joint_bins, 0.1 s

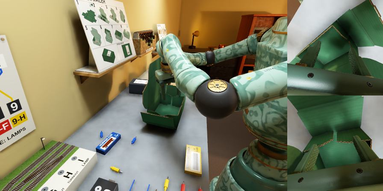R joints 68 26 -65 92 106 -123 11, 507 -125 87, 1 2 -100, -100 1 -1, 76. L joints 77 30 -63 98 128 -126 52, 479 111 178, -9 -18 -98, 82 55 -18, 61. Torso joints 313. Base. Camera 388 749 465, 29 -86 -42, -95 -33 1

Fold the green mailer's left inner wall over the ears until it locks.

128 128 128 128 128 128 128 175 123 140 133 124 128 136 129 141 128 128 128 128
